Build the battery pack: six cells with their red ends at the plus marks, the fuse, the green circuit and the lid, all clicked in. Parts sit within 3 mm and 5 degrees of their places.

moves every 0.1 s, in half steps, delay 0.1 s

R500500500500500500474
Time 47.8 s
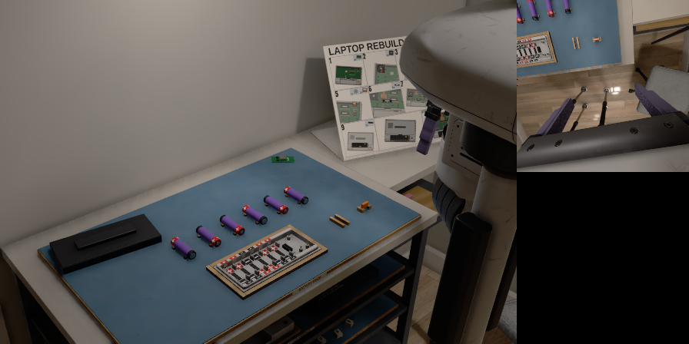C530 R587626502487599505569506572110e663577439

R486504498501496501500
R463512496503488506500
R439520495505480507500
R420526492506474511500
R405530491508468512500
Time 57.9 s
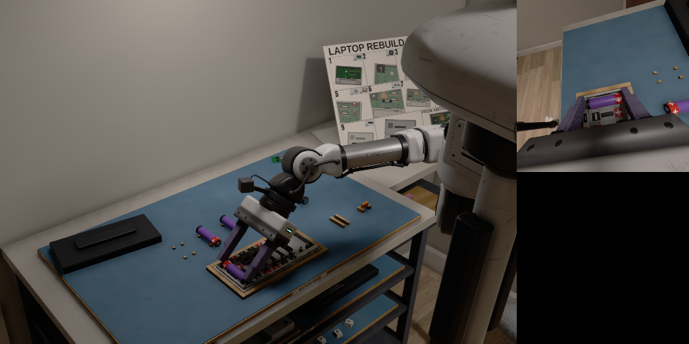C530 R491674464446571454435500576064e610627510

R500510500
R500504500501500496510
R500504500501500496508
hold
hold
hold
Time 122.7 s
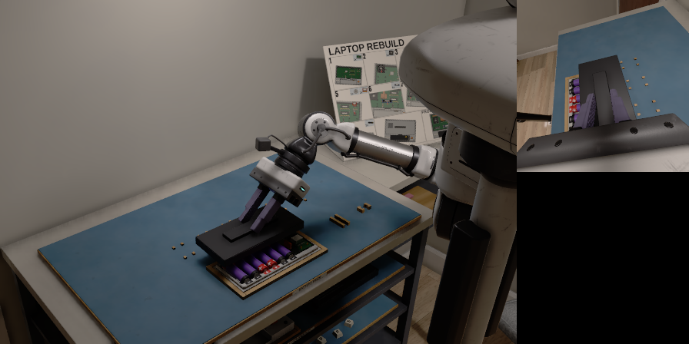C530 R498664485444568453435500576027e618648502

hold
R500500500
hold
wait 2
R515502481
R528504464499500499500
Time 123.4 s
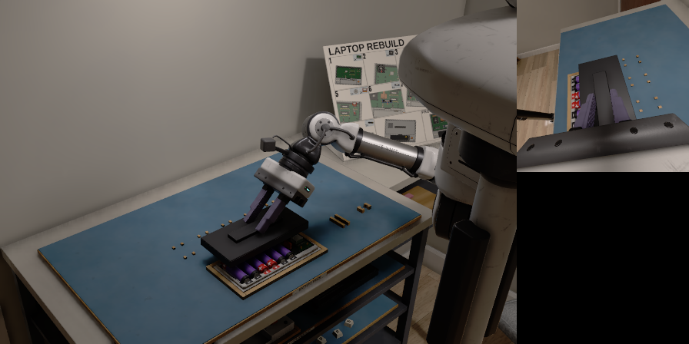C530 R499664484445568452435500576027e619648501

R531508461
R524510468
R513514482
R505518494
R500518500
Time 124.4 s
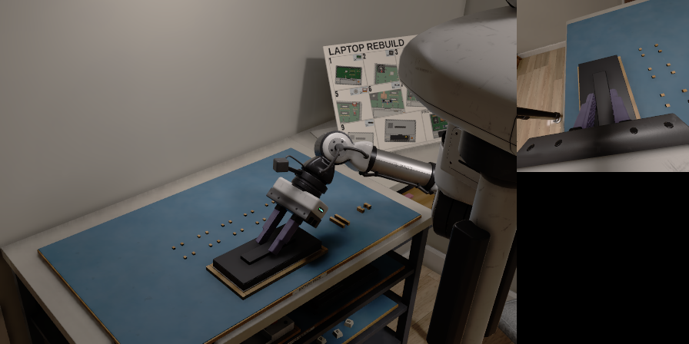C530 R505671476445568452435501576027e625652495

R500510500
R500514500
R500520500
R499524501
hold
hold
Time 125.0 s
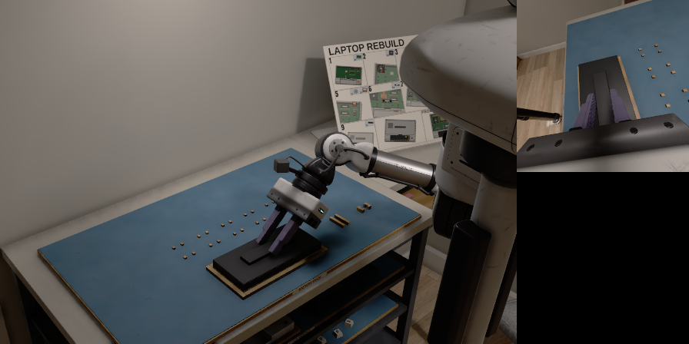C530 R505671476444567452435501576027e626653494

R500514500
R500506500503500497515
R500504500
hold
hold
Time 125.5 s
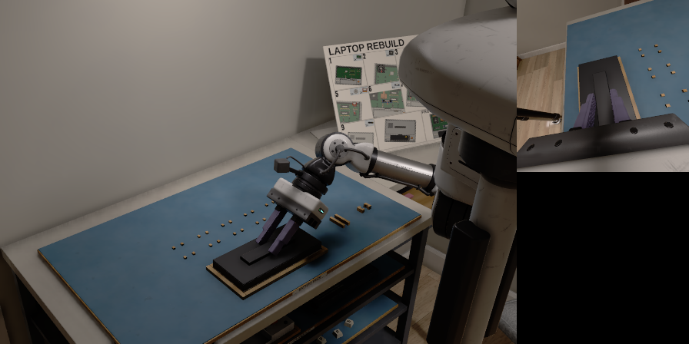C530 R505671476444567451435500576027e626653494

hold
hold
hold
hold
R500490500
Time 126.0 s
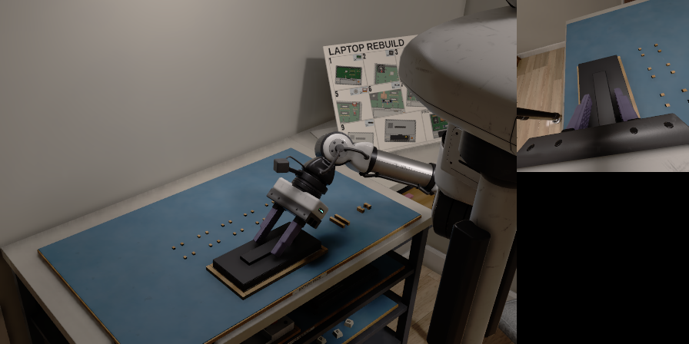C530 R505671477444568452435500576042e626652495

R501472499501498499538
R505448494
R514430488500500500500
R527426476
R538430465e524476495
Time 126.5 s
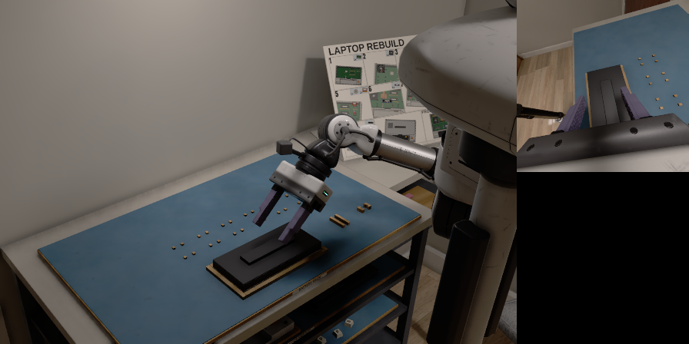C530 R507659475445568452435500576071e626647497

R544436459e526480489
R542440460
R534456469
R522472479
R511486491
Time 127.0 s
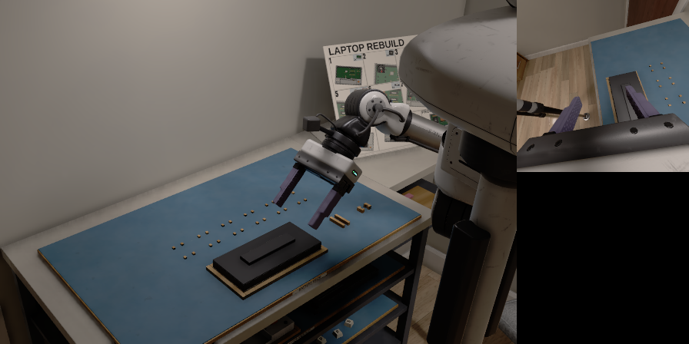C530 R518644465445568452435500576080e633641495

hold
hold
hold
hold
hold
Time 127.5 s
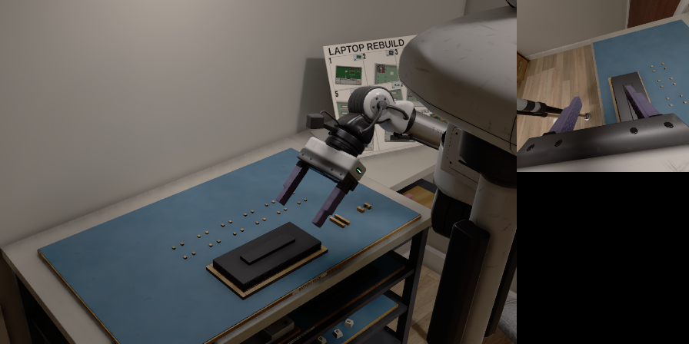C530 R519643465445568452435501576080e633640495

hold
hold
hold
hold
hold
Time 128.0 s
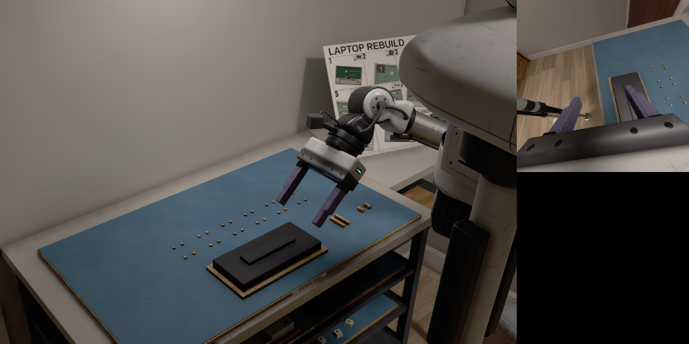C530 R519643465445568452435501576080e633640495

done
